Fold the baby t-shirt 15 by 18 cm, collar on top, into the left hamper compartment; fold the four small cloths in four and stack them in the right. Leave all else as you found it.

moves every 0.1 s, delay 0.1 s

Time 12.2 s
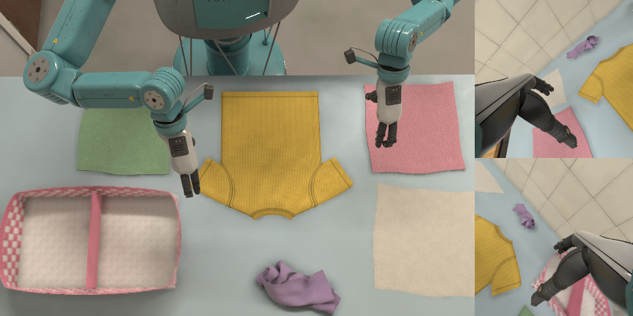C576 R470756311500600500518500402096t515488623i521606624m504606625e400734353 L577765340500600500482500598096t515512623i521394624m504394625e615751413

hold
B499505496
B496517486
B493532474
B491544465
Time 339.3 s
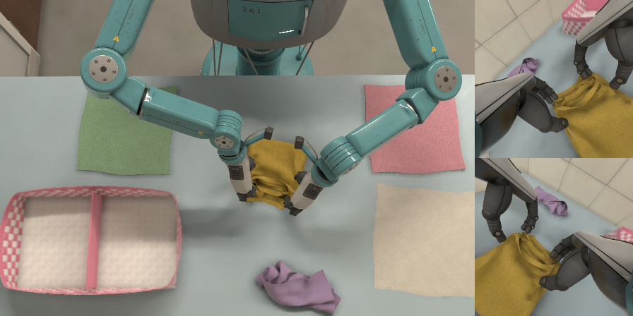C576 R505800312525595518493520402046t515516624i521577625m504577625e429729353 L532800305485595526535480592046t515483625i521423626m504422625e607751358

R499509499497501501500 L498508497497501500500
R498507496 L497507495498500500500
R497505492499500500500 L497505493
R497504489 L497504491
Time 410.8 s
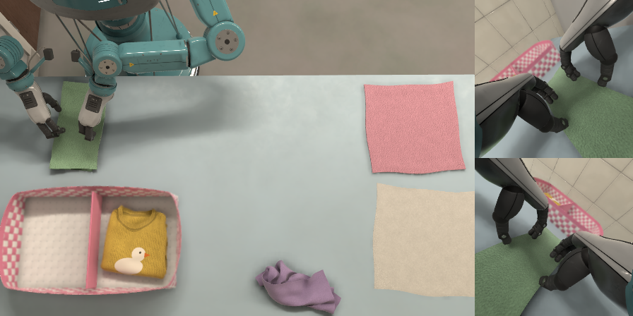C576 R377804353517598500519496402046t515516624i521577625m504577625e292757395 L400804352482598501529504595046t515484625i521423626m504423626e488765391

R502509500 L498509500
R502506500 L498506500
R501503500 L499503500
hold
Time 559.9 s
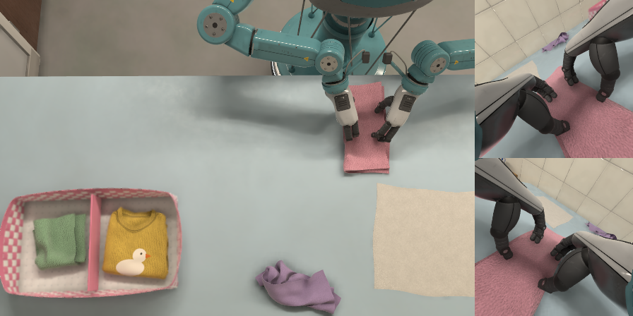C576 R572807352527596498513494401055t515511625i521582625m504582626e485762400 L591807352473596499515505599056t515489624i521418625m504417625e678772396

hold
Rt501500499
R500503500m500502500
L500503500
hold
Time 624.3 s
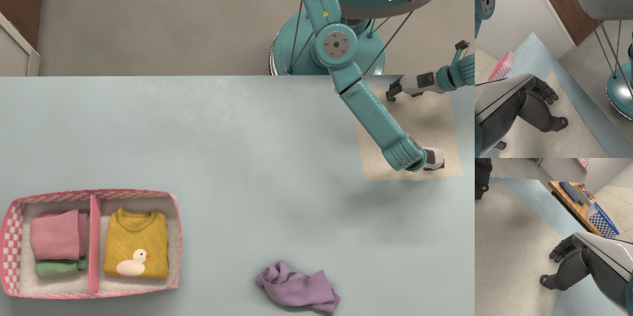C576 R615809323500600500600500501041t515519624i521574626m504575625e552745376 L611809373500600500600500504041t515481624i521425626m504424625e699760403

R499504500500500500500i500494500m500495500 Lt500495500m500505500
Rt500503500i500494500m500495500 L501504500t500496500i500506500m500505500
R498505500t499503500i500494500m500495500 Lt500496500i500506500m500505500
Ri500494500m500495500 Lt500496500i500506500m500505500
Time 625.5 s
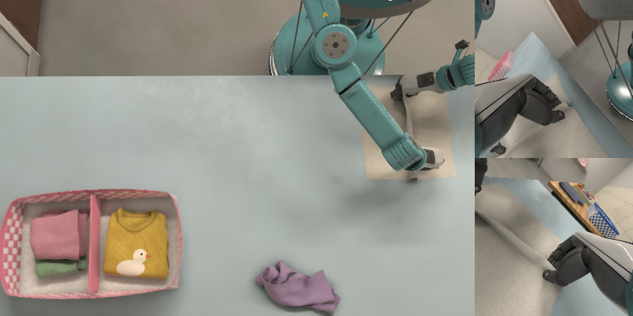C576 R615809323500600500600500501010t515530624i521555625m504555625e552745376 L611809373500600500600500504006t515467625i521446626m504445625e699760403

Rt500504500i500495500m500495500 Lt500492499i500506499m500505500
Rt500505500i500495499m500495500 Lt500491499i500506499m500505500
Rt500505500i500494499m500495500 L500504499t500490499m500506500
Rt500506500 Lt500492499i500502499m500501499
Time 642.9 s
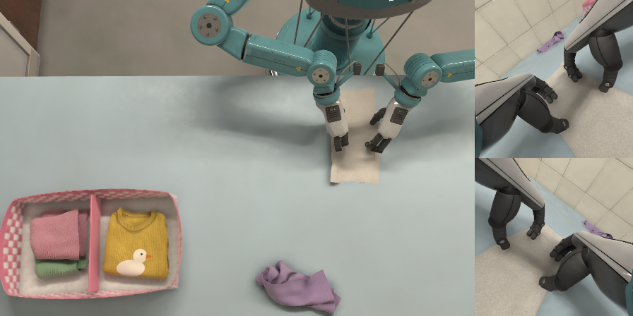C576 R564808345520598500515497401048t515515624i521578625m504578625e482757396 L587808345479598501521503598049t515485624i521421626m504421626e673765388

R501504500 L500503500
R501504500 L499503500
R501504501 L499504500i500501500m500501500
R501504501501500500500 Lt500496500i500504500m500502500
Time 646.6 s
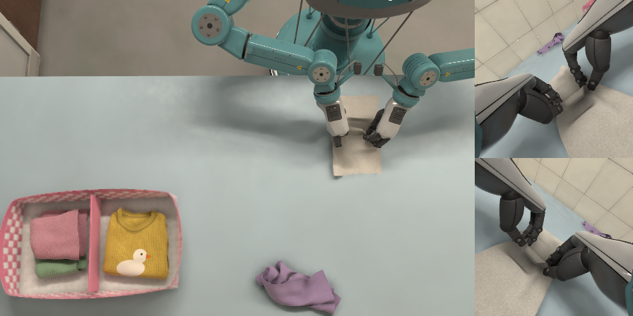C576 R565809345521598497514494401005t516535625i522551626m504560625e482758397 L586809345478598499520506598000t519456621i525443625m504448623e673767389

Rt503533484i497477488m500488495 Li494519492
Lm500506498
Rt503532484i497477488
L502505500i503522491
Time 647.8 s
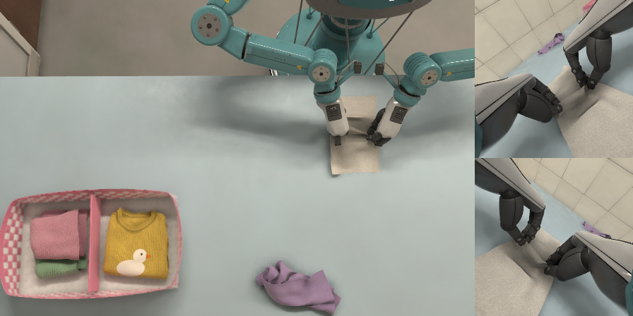C576 R565807345522598497514494401000t516538625i522551626m504554624e482758397 L586807345478598499520505598000t519455622i520442626m504451623e673766389

R500485500501500499500t502521492i497483493m500497499 L500484500t500478489
R500484500501499499500t501516495i498487495m500498500 L501483500500499501500
R500484500 L501483500m500504498
R501483501i497487495 L502483501
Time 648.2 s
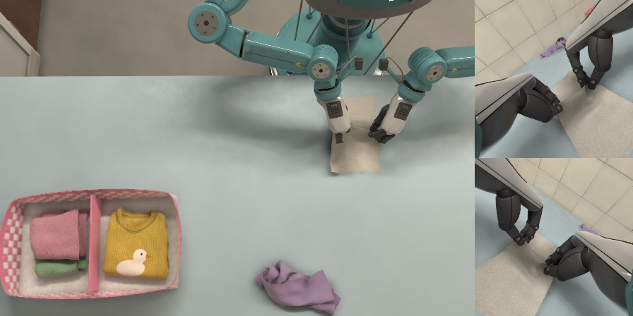C576 R565799345523597498515495401001t515537625i522551626m504554624e480754396 L587800345477597499519506598000t519455622i520442626m504451623e674764387

R502483502t501517494 L503482502
R504481503 L504481504m501504498e505489495
R506479505500499500500 L506479505
R507477506i495488495m500496498e502489492 L508477507500499500500
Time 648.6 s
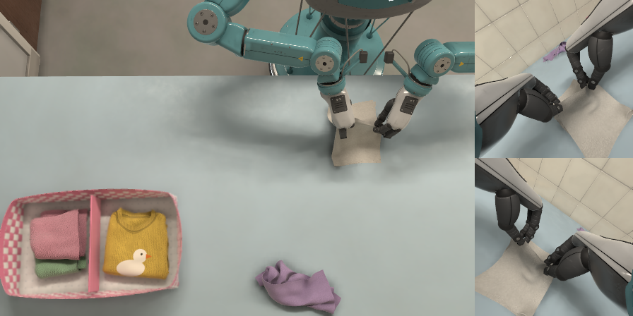C576 R566791347523597498515495401001t516537625i525550626m504555625e481751394 L588791346477597499519506598000t519455622i520442626m505451623e676760386

R508476508500499500500 L508476508
R509476508500499500500 L508476508501499500500
R509477508500499500500 L509477508
R509478508 L509478509500499500500
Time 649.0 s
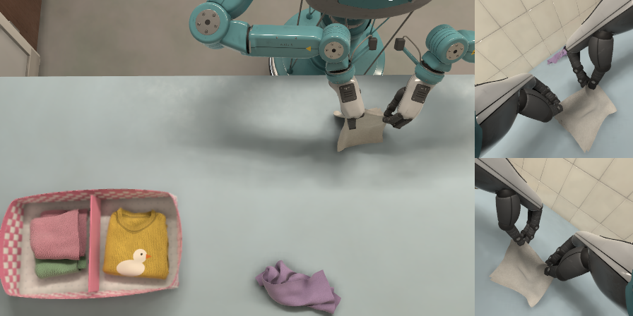C576 R570781350523597498516494401000t514537625i522551626m504555624e483747390 L592781350476597499518505598000t519455622i520442626m505451623e678756385

R509480507501499500500 L508480508
R508483506 L507483507500499500500
R506486505500499500500 L506486506
R504490504 L504490505
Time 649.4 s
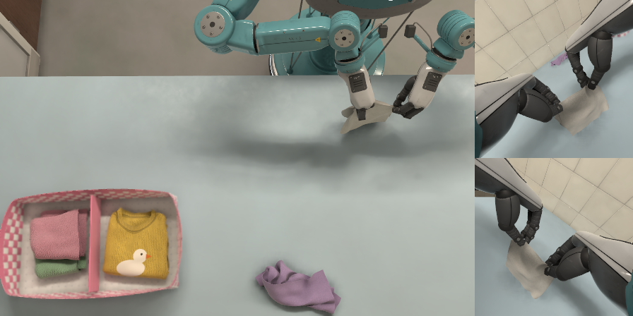C576 R573774352524597499517495402000t514537625i522550626m504555624e486745387 L595774353476597498517506598000t519455622i520442626m505451623e680754384

R503494503 L503493503
R502497501
hold
hold
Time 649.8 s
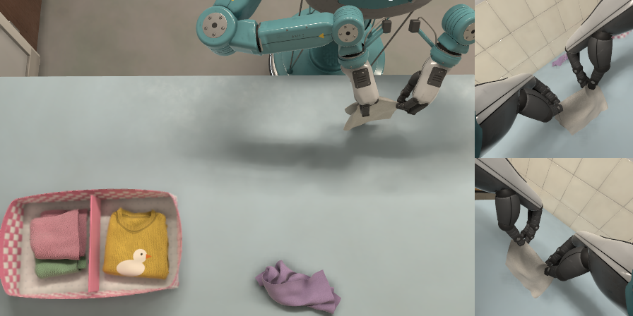C576 R574772353523597499518495402000t514537625i522550626m504555624e487744385 L596772354476597498517506598000t519455622i520442626m505451623e680752384

hold
hold
hold
hold
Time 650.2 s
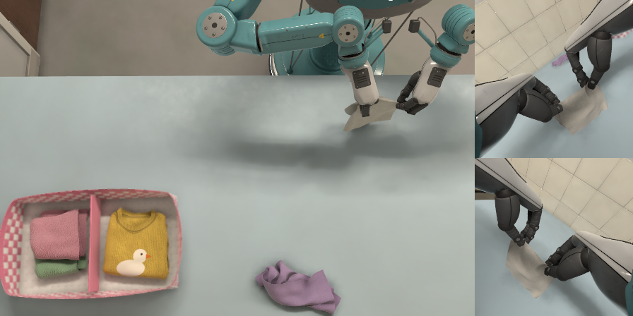C576 R574772353523597499518495402000t514537625i522550626m504555624e487744385 L596772354476597498517506598000t519455622i520442626m505451623e680752384

hold
hold
hold
hold
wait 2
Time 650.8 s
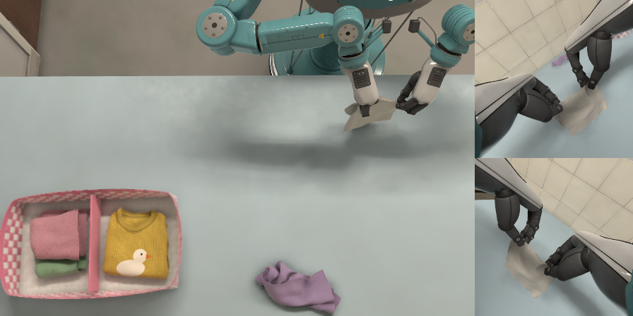C576 R574772353523597499518495402000t514537625i522550626m504555624e487744385 L596772354476597498517506598000t519455622i520442626m505451623e680752384

hold
hold
hold
hold
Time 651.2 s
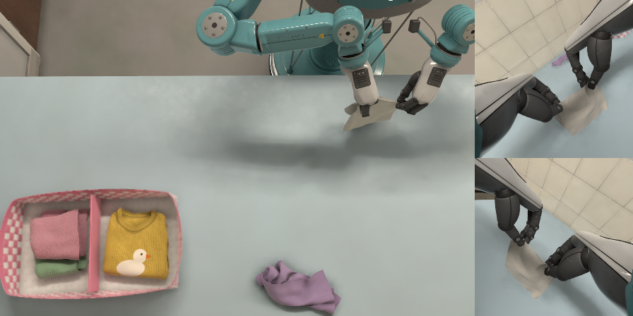C576 R574772353523597499518495402000t514537625i522550626m504555624e487744385 L596772354476597498517506598000t519455622i520442626m505451623e680752384

hold
hold
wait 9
Li499523490
hold
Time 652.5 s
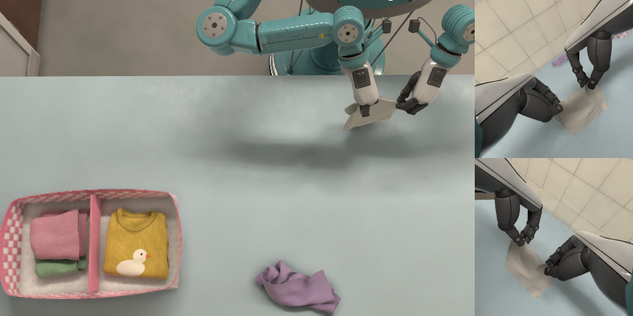C576 R574772353523597499518495402000t514537625i522550626m504555624e487744385 L596772354476597498517506598000t520455622i521442626m505451623e680752384

hold
Lt499477489m500504498
Lt499477488i496523490
hold
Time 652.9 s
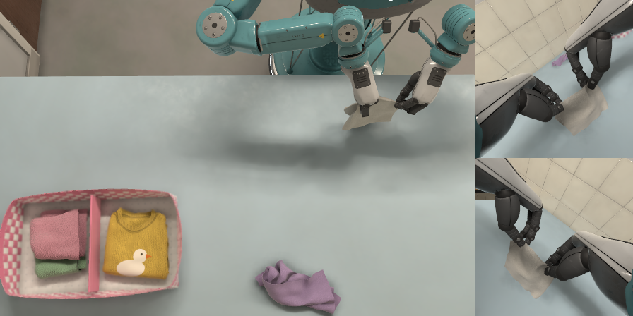C576 R574772353523597499518495402000t514537625i522550626m504555624e487744385 L596772354476597498517506598000t521455622i524443626m505453622e680752384

Lt499476488
Li498524489m500504498
hold
hold
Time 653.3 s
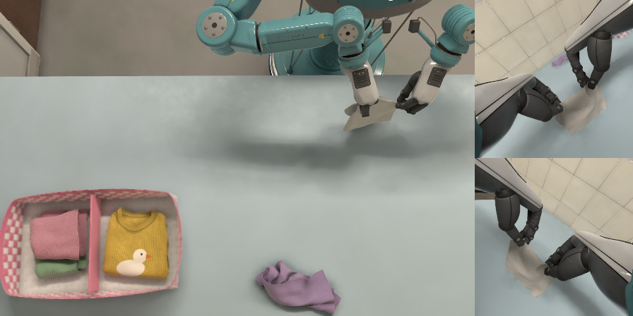C576 R574772353523597499518495402000t514537625i522550626m504555624e487744385 L596772354476597498517506598000t519455623i521443626m505453622e680752384

hold
hold
hold
hold
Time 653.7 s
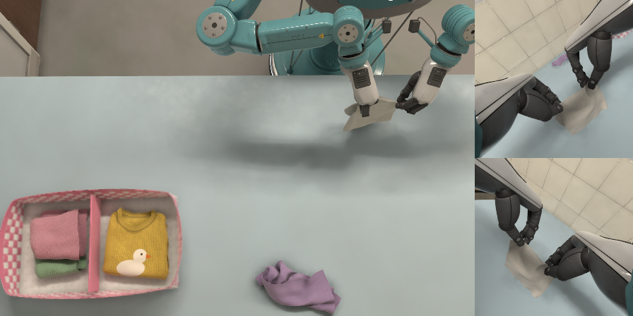C576 R574772353523597499518495402000t514537625i522550626m504555624e487744385 L596772354476597498517506598000t519455623i521443626m505453622e680752384

hold
hold
B500499500
B501495500
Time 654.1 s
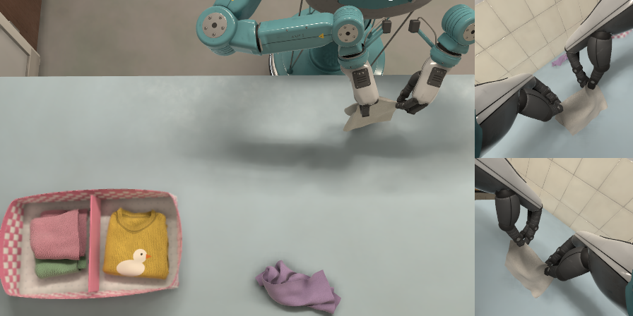C576 R574772353523597499518495402000t514537625i522550626m504555624e487744385 L596772354476597498517506598000t519455623i521443626m505453622e680752384

B501489500
B502483500
B503478500
B504472500
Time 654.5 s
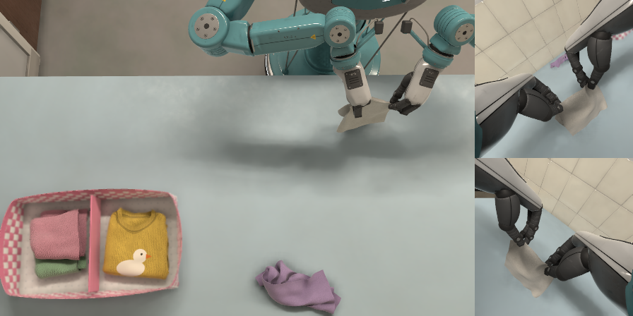C576 R567772352523597499518495402000t514537625i522550626m504555624e480744384 L589772353476597498517506598000t519455623i521443626m505453622e673752383

B504467500
B504463499
B505458499
B506453500
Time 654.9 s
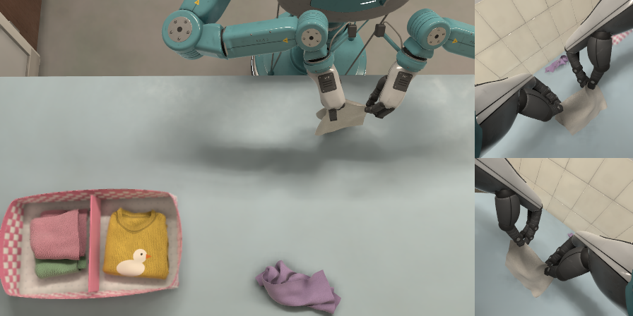C576 R553772351523597499517495402000t514537625i522550626m504555624e468744383 L575772351476597498517506598000t519455623i521443626m505453622e662752381

B507449500
B507446499
B507442499
B508439500
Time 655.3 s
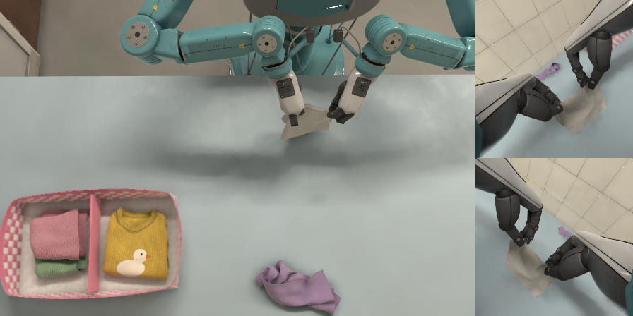C576 R526772347523597499517495402000t514537625i522550626m504555624e439744379 L548772347476597498517506598000t519455623i521443626m505453622e632752377

B508437500
B508434500
L500500500 B508432499
B509431499
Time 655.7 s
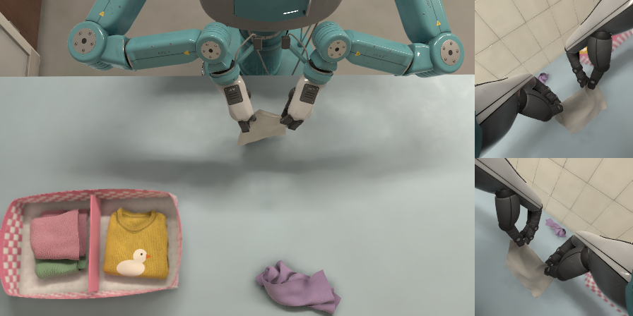C576 R500772344523597499517495402000t514537625i522550626m504555624e417744376 L522772344476597498517506598000t519455623i521443626m505453622e610752374

B509430499
B509430500
B509429500
B509429499
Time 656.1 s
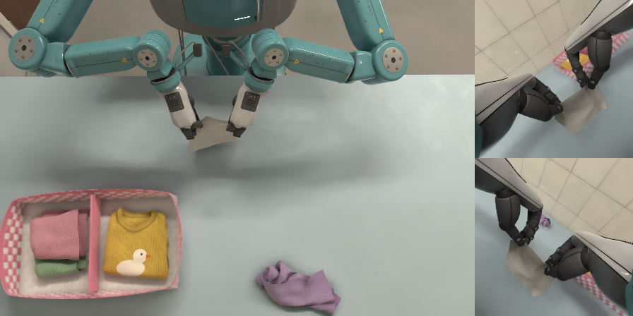C576 R464772339523597499517495402000t514537625i522550626m504555624e377744371 L486772339476597498517506598000t519455623i521443626m505453622e570752369

B509431499
B508432500
B508434500
B508436499
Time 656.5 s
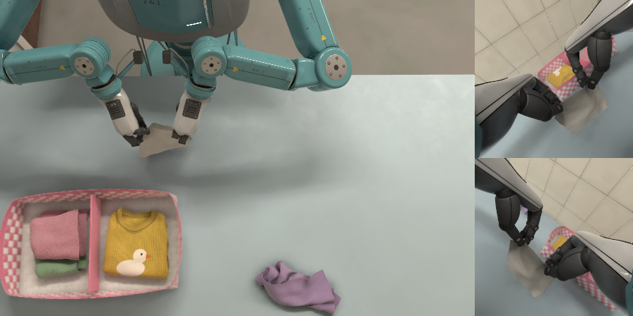C576 R437772335523597499517495402000t514537625i522550626m504555624e354744369 L458772336476597499517506598000t519455623i521443626m505453622e547752365

B508438499
B507441500
B507445500
B507448500
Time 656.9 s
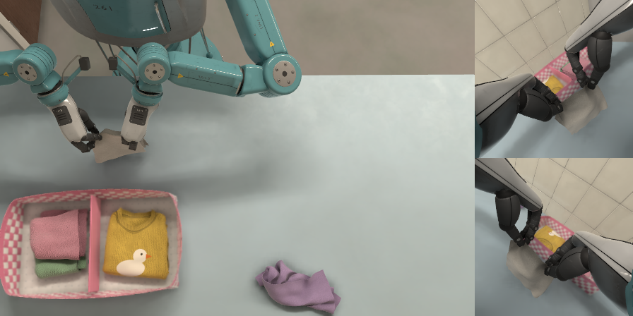C576 R406772332524597499517495402000t514537625i522550626m504555624e319744364 L428772332476597499517506598000t519455623i521443626m505453622e512752361

B506452499
B505457499
B505461500
B504466500
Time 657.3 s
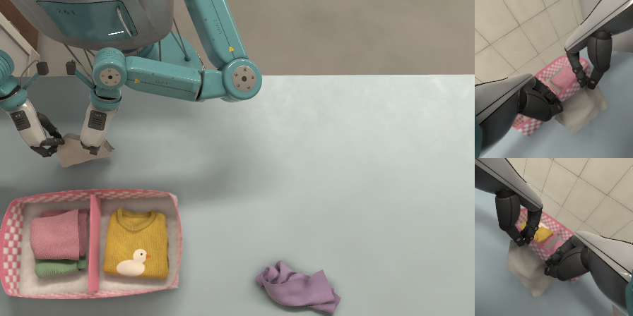C576 R386772329524597499517495402000t514537625i522550626m504555624e299744362 L408772329476597499518506598000t519455623i521443626m505453622e492752358

B504471500
B503476500
B502482500
B502488500
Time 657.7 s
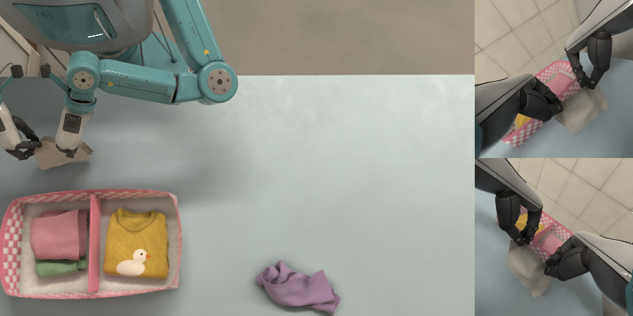C576 R375772328524597499517495402000t514537625i522550626m504555624e290744361 L397772328476597499518506598000t519455623i521443626m505453622e483752357

B501493500
hold
hold
hold
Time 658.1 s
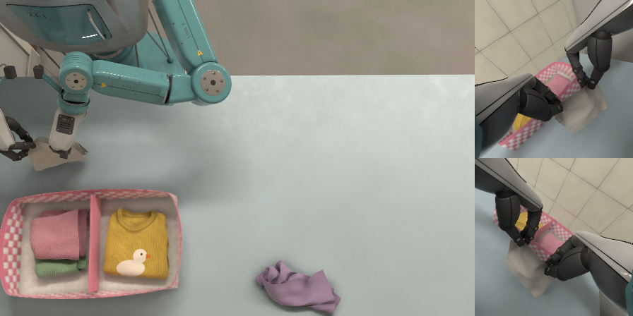C576 R373772328523597499517495402000t514537625i522550626m504555624e286744361 L395772328476597499518506598000t519455623i521443626m505453622e480752357

R500500500
hold
hold
hold
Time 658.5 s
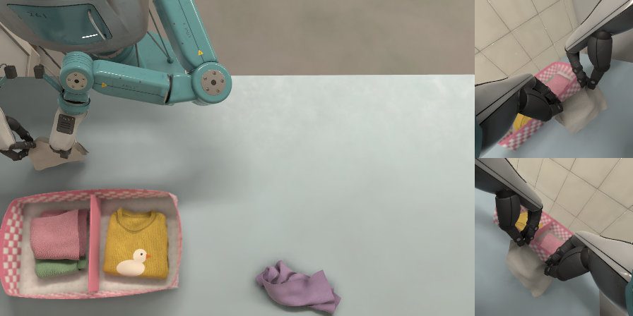C576 R373772328523597499517495402000t514537625i522550626m504555624e286744361 L395772328476597499518506598000t519455623i521443626m505453622e480752357

hold
hold
hold
hold
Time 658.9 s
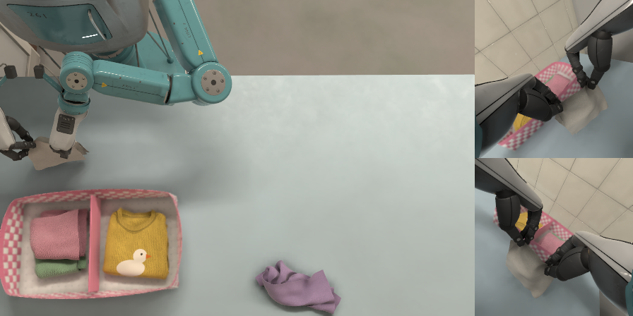C576 R373772328523597499517495402000t514537625i522550626m504555624e286744361 L395772328476597499518506598000t519455623i521443626m505453622e480752357

hold
hold
R500500497501500500500 L500500497501500500500
R500500493502500500500 L500500493502500500500
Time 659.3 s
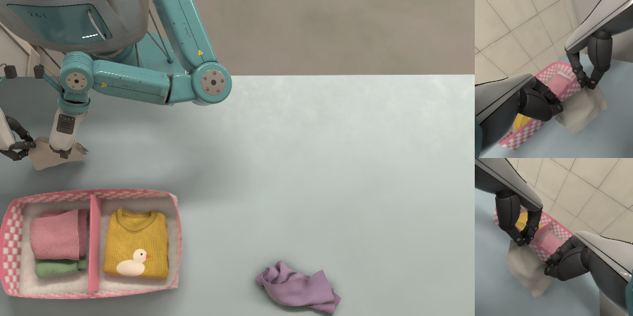C576 R373772327523597499517495401000t514537625i522550626m504555624e286744360 L395772327476597499518505598000t519455623i521443626m505453622e479752357

R500500487503500500500 L499500487503500500500
R500501483504500500500 L499501483504500500500
R499501479505500499500 L499501479505500500500
R499501478505500499500 L499501477506500501500
